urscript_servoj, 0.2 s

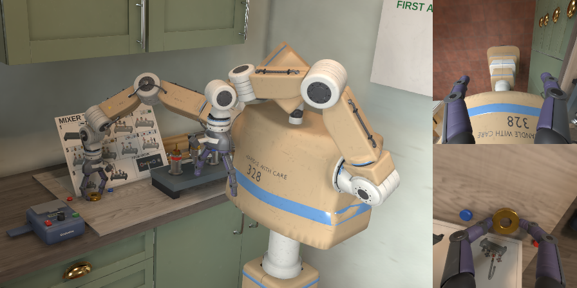R joints -52 121 8 71 -48 31 85, 330 -635 29, 0 0 -100, 96 27 0, 42, tips 0 -28 146, 0 30 146. L joints 156 -15 -114 84 -46 66 -67, 284 -32 307, 0 0 -100, 0 -100 0, 126, tips 0 75 146, 0 -74 147. Torso joints 551. Base. Camera 1079 858 864, -62 -70 -35, -76 65 6
servoj([-0.9051, 2.1046, 0.1386, 1.2406, -0.8316, 0.5488, 1.4818]) # right
rq_move(170) # right
set_thumb([0.000, -0.028, 0.146]) # right
set_index([0.000, 0.030, 0.146]) # right
servoj([2.7218, -0.2596, -1.9885, 1.4575, -0.7954, 1.1561, -1.1737]) # left
rq_move(0) # left
set_thumb([0.000, 0.075, 0.146]) # left
set_index([0.000, -0.074, 0.147]) # left
set_torso([0.551])
set_base([0.000, 0.000, 0.0000])

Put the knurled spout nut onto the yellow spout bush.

servoj([-0.8486, 2.1119, 0.1103, 1.2569, -0.8590, 0.5603, 1.4390]) # right
rq_move(200) # right
set_thumb([0.000, -0.004, 0.137]) # right
set_index([0.000, -0.005, 0.132]) # right
servoj([2.7220, -0.2588, -1.9880, 1.4587, -0.7956, 1.1555, -1.1733]) # left
